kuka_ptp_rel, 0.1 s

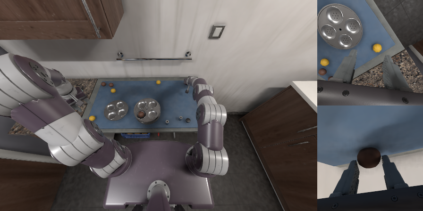R joints 7 68 28 34 4 6 -5, 749 -275 916, 70 -8 -71, 11 99 0, 46. L joints 41 10 8 112 1 45 0, 335 425 1133, 7 5 -100, -67 74 -1, 50. Torso joints 784. Base. Head 0 57. Camera 13 1 1646, 54 0 -84, 0 -100 0

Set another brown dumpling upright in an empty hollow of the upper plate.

R: PTP_REL {A1 -0.03, A2 0.20, A3 -0.13, A4 -0.07, A5 -0.12, A6 0.00, A7 0.13}
R: GRIP(44.1)
